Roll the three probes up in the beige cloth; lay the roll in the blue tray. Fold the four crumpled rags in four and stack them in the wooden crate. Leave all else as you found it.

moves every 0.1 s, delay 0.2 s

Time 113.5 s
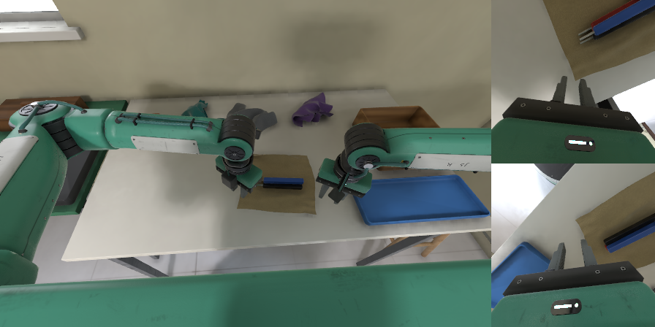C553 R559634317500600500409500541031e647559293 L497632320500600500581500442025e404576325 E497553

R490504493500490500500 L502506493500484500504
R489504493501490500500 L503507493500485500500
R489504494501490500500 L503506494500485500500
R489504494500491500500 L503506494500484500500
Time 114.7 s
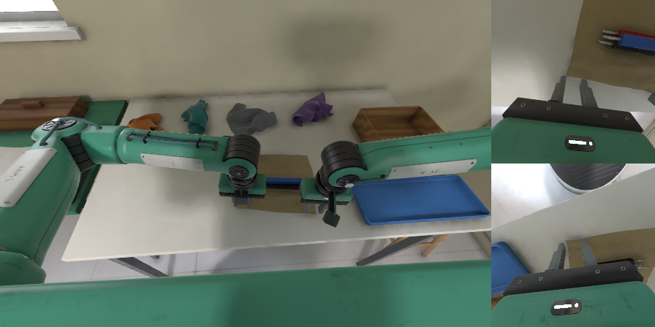C553 R549639312500600500400500507031e639563303 L500639315500600500600500492029e407585324 E497553

hold
R497509501 L503509499500500500503
R494518502 L506517500
R495518501 L504517500e504507499
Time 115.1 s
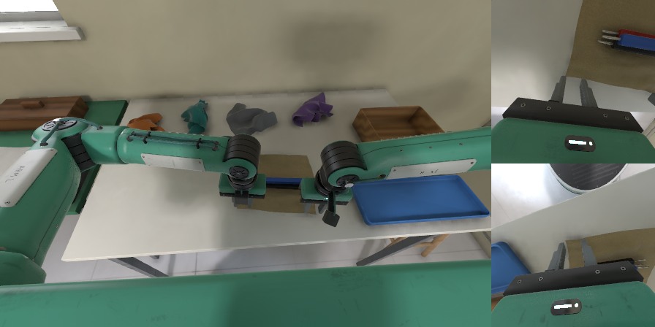C553 R549642312500600500400500507031e639563304 L501642315500600499600500492032e408586324 E497553

R497511500 L501511500e501504499
L499505499e499502499
R499503498500500500492 L499503498500500500493e499501500
R499503499 L500503499
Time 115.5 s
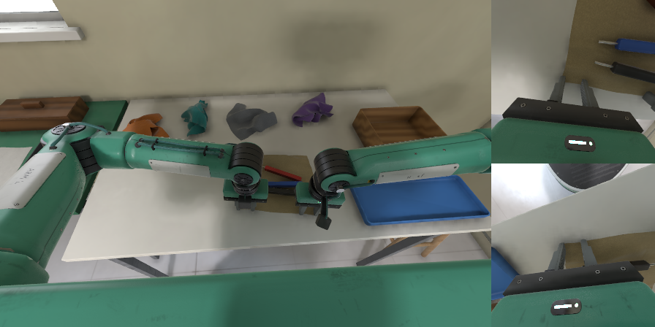C553 R548646313500600501400500507031e637566306 L502646315500600500600500492032e409588324 E497553

R498503499500500500494 L501503499500500500490
R497503499 L501503499
R497503499499500500494 L501503499500500501490
R497503500 L501503499500500501490
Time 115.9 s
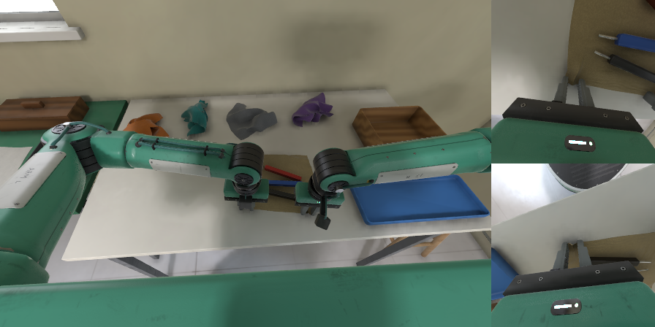C553 R547645313500600501400500507013e636566307 L503645315501600500600499492012e410588325 E497553

R497503500500500500494 L501503499500500500494
R495502500500500500494 L503502499499500500495
R496502499 L503502499
R497502499500500500495
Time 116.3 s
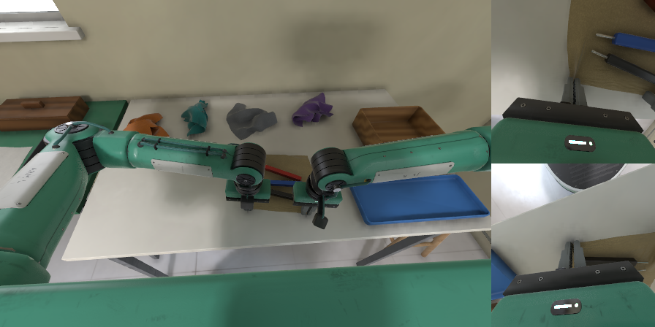C553 R546645313500600500400500507004e635567308 L504645315500600500600500492002e411588325 E497553

hold
hold
R502501499500500500514e502497499
R505501499500500500522
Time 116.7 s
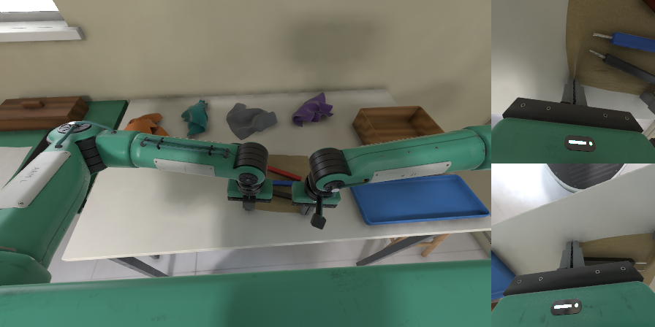C553 R545645313500600501400500507002e634567309 L505645315500600500600500492002e412588325 E497553

R505501499
R504501499499500500508 L500502499
R504501499
R504499499
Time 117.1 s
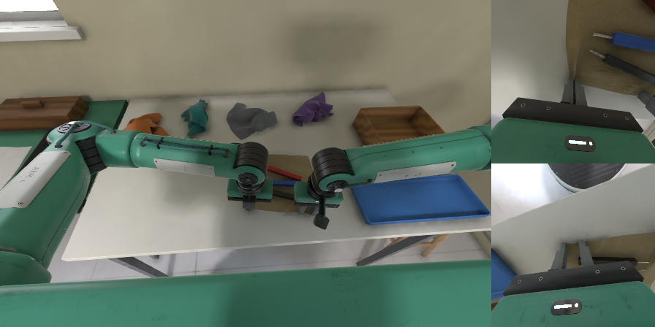C553 R547645313500600500400500507031e636565307 L505645315500600500600500492002e412588325 E497553

R504489498
R503480498
R501483499
hold
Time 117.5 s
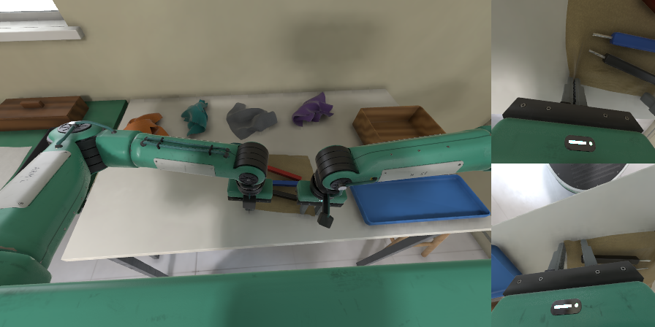C553 R549640312500600500400500507032e638563305 L505645315500600500600500492002e412588325 E497553

hold
hold
hold
hold
R502496504500508500508
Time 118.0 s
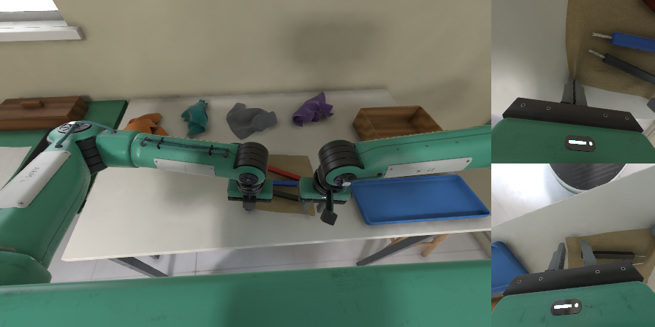C553 R549640312500600500400500507032e638563305 L505645315500600500600500492002e412588325 E497553

R505493508500515500515
R507491510500518500500
R507492510501519500508
R507492509501519500500
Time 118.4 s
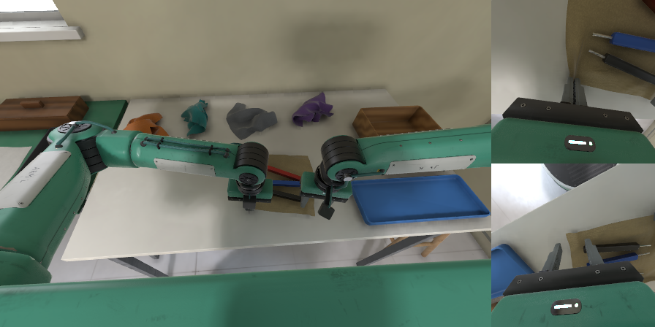C553 R551637315500600500403500524047e640562303 L505645315500600500600500492002e412588325 E497553

R507492509500518500508e503495495
R507492510500518500500e502493496
R506492510500519500507
R505492509500518500500
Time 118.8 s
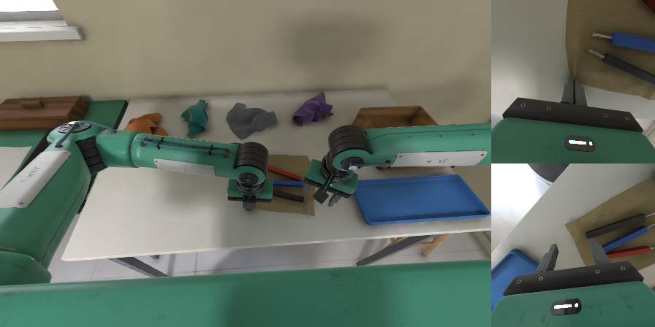C553 R554634320500600500415500553069e642560300 L505645315500600500600500492002e412588325 E497553

R503494509500518500506
R500496508500518500500
R497498507500518499506
R494500507500518499500
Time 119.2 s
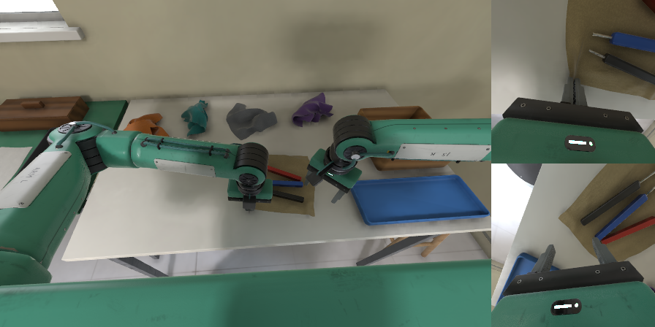C553 R555632324500600500430500571075e643560299 L505646315500600500600500492002e412588325 E497553

R492501507500518500505
R492501506500517500500
R493501506500517500506
R492501506500517500500
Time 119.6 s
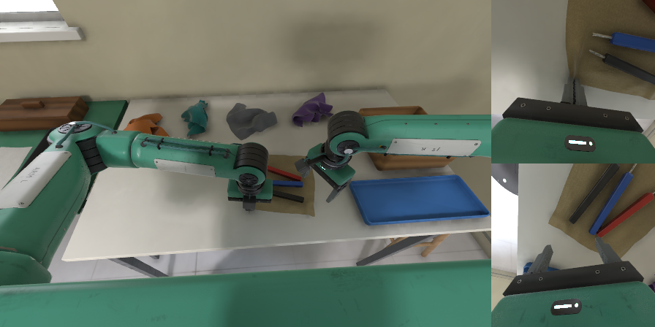C553 R553633327500600500451500587086e640561302 L505646315500600500600500492002e412588325 E497553

R492501506500518500506e492500509
R492500507500518500500e492499509
R492500507501518500506
R492501506501517500500
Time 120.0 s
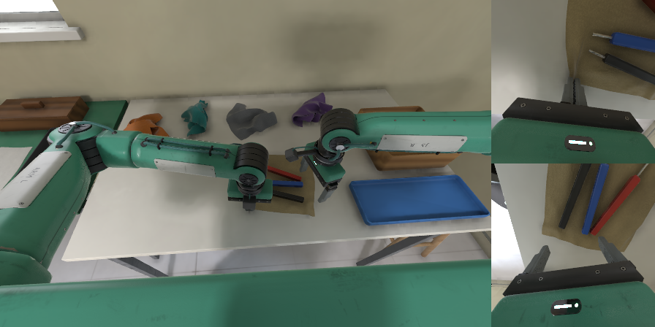C553 R550633330500600500479500598104e637561306 L505646315500600500600500492002e412588325 E497553

R492501506500517500505
R492501507500518500500
R493501506500517500500
R496500503500510500500
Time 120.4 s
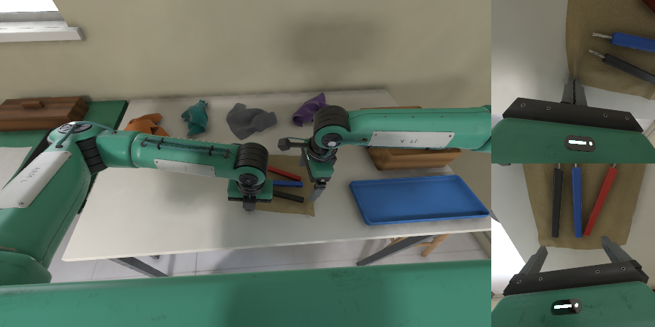C553 R547634333500600500505500600109e634563309 L505646315500600500600500492002e412588325 E497553

hold
R499499499
hold
R498500499500501500500
R491504500500503500500
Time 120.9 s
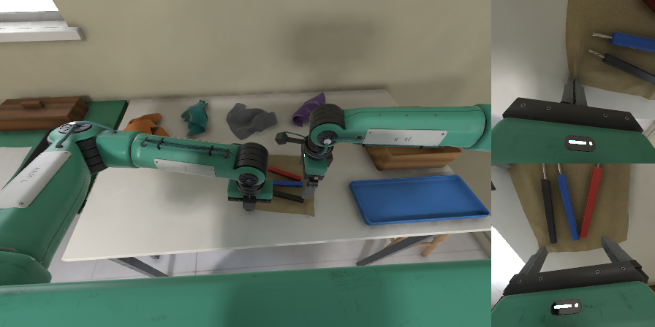C553 R546634334500600500511500599109e633563309 L505646315500600500600500492002e412588325 E497553

R482508501500506500500
R478510501500507500500
R479510501500507500500e480505516
R487511500
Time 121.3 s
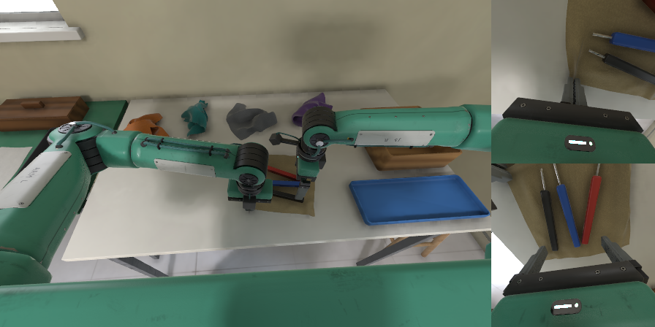C553 R540637335500600500518500598109e629565314 L505645315500600500600500492002e412588325 E497553

R495511499
R500511499
R500510499501500500493
R499506499
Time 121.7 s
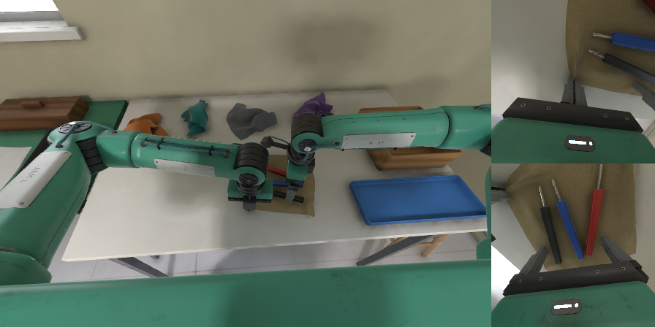C553 R537642335500600499521501598109e625567316 L505645315500600500600500492002e412588325 E497553

R499502499500499500492
hold
R499499500500499500494
R499499500
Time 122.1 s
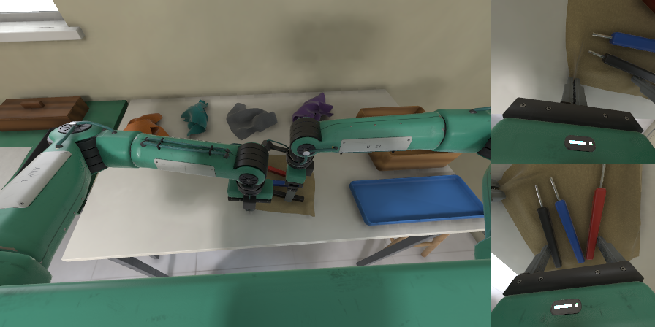C553 R537644335500600500520500598089e625568316 L505645315500600500600500492002e412588325 E497553

R499499500500499500492
hold
R500499499500499500493
hold
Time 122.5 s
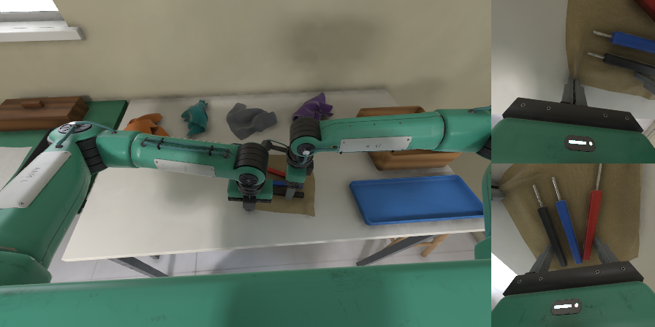C553 R537644335500600500519500598074e625568317 L505645315500600500600500492002e412588325 E497553

R499499500500499500493
hold
R499500500500498500492
hold
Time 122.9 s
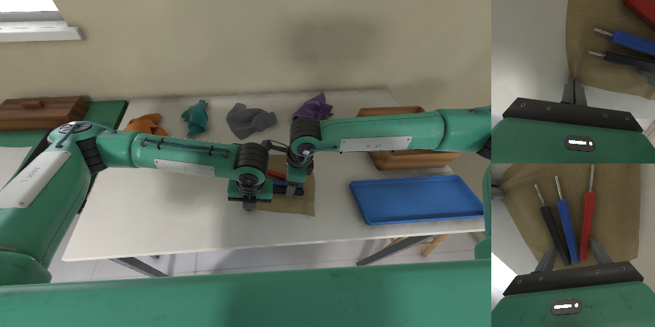C553 R537644335500600500518500598067e625568317 L505645315500600500600500492002e412588325 E497553

R499499499500499500493
hold
R499499500501499500500
R500499500501499500495
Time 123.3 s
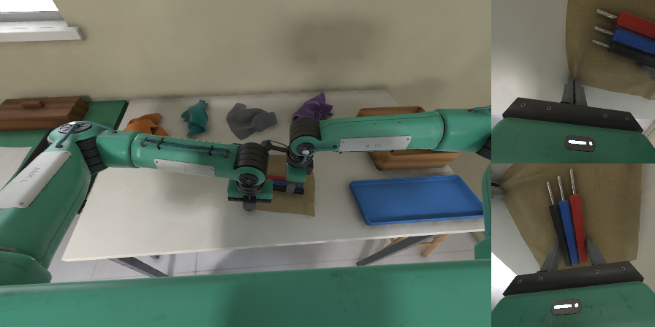C553 R537644335500600500516500599052e625568317 L505645315500600500600500492002e412588325 E497553

hold
hold
R499499499500500500493
hold
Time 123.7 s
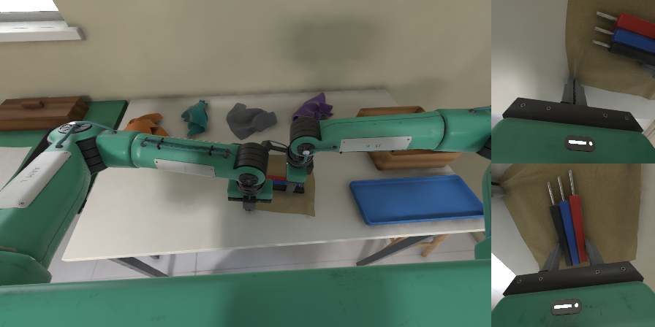C553 R537644335500600500515500599047e625568317 L505645315500600500600500492002e412588325 E497553

hold
hold
R500499499500500500504
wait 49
R499497501500498500500
R498494503500497500500
R497495506500495500500
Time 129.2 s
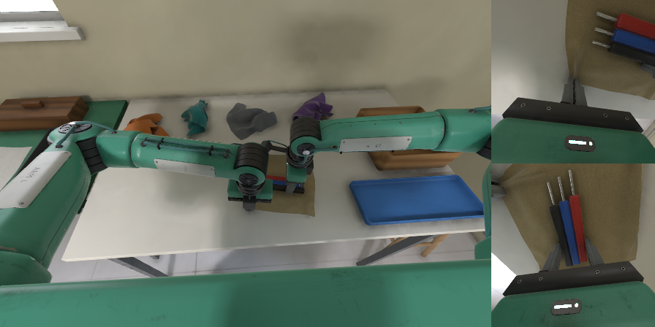C553 R537644336500600500514500599047e625568317 L505645315500600500600500492002e412588325 E497553

R497498508500493500500
R497501507
R498503503500498500510
R500502500500500500504
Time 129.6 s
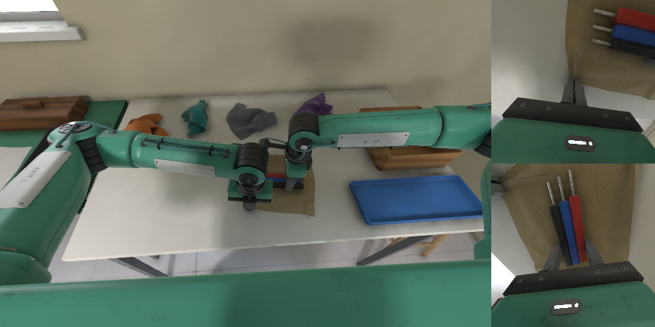C553 R536643339500600500507500600047e624568318 L505645315500600500600500492002e412588325 E497553

R500501500501500500505
hold
hold
R500499499
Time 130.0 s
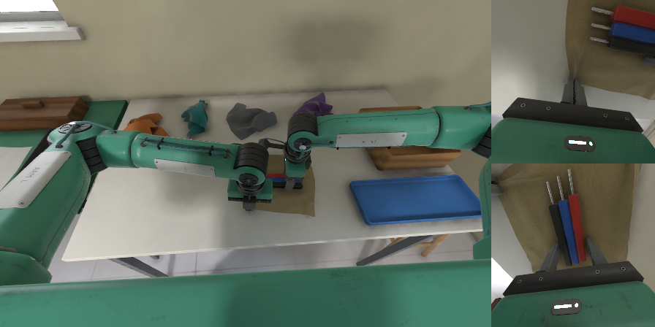C553 R536644339500600500506500600062e623568318 L505645315500600500600500492002e412588325 E497553

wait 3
R503486497
R508474495500499499496
R511474493500493500500
R512484490500486500495
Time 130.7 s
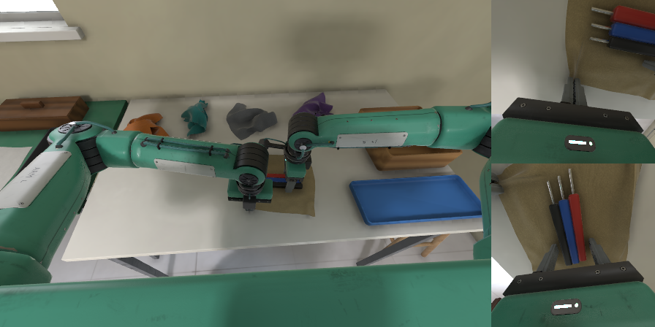C553 R537639338500600501506499600058e625565316 L505645315500600500600500492002e412588325 E497553

R514491489500482500500
R515496488500481499496e513494489
R515498488500481500500e513493488
R515497487500481500495
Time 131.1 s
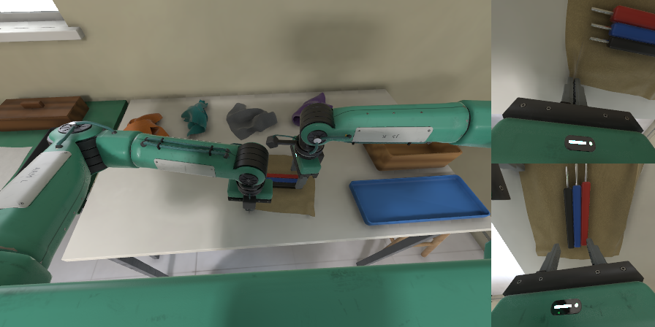C553 R543634334500600500482500598049e631562311 L505645315500600500600500492002e412588325 E497553

R515497487500482500500
R515498487500482499496
R513498488500482499500
R511499489500482500500
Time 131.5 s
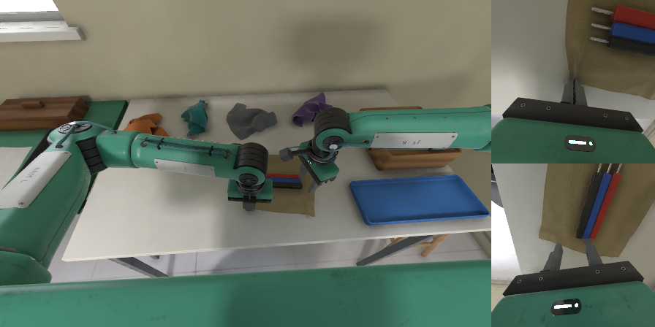C553 R550634329500600501456500590040e637561305 L505646315500600500600500492002e412588325 E497553

R507500489500482500500
R503502489500483500497
R499503490500483500500
R497503490500483500500
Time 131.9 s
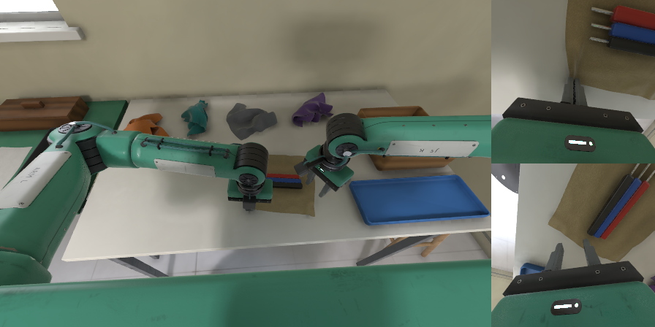C553 R553634324500600501434499575037e641561301 L505646315500600500600500492002e412588325 E497553

R497503490500483499500
R497504490500483499497
R497504490500484500500e497498503
R497504490500484500500
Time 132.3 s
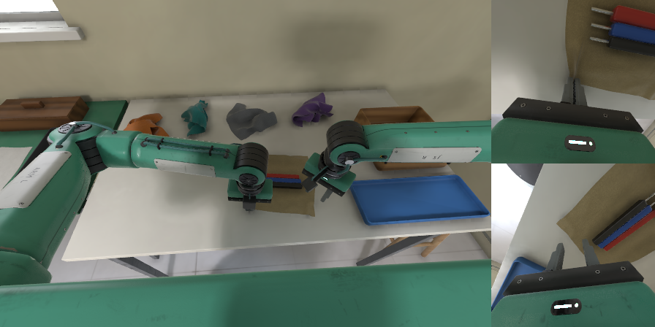C553 R552635321500600501419500559034e641561302 L505646315500600500600500492002e412588325 E497553

R496503491500483500500
R496503491500483500500
R496504490500483500500
R497504490500483500496
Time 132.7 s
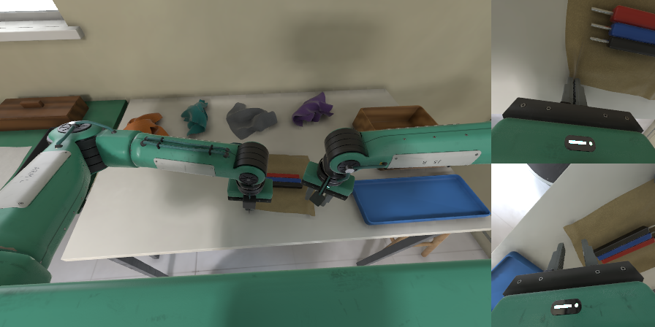C553 R551637317500600500406500535034e640561302 L505645315500600500600500492002e412588325 E497553

R497504490500483500500
R497503491500484500500
R498502494500490500500
R499500497
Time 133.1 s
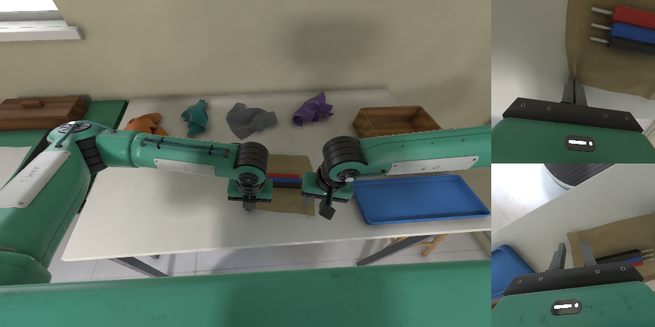C553 R550639313500600500401500513030e639562303 L505645315500600500600500492002e412588325 E497553

hold
hold
hold
hold
R493508497
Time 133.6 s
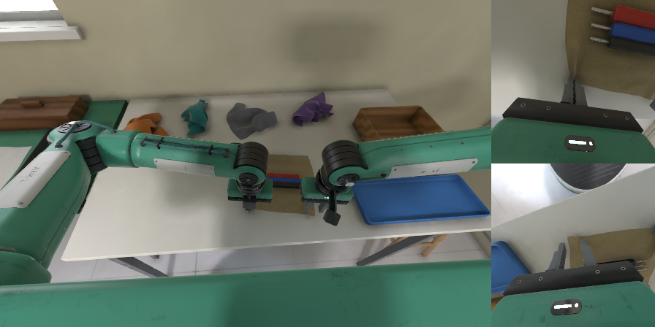C553 R550639312500600500400500507030e639562303 L505645315500600500600500492002e412588325 E497553

R489516495
R491516496
R496511498
R499505498
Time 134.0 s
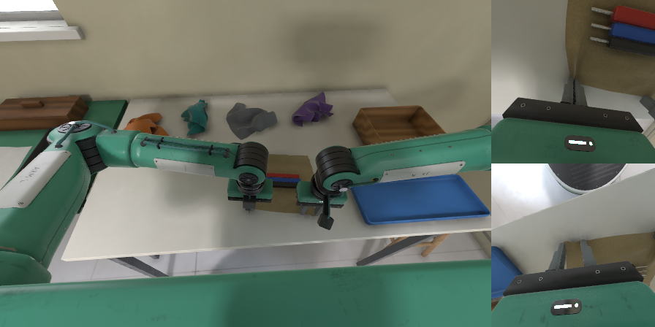C553 R547644311500600500400500507030e636565306 L505645315500600500600500492002e412588325 E497553

R499503499500500500493
hold
R498503499499500500490
R498503499
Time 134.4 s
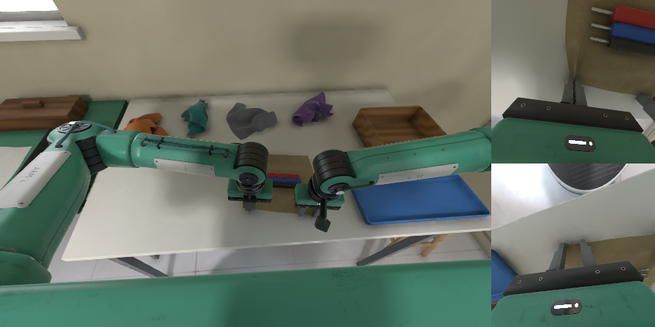C553 R547645311500600501400500507023e636566307 L505645315500600500600500492002e412588325 E497553

R497503499500500501494
hold
R498503499500500500496
R497503499
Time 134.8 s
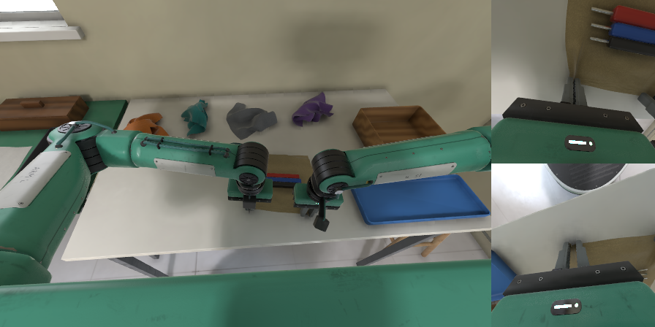C553 R546645312500600501400500508009e635566307 L505645315500600500600500492002e412588325 E497553

R497503499499500500495
R497502499
R497502499
hold
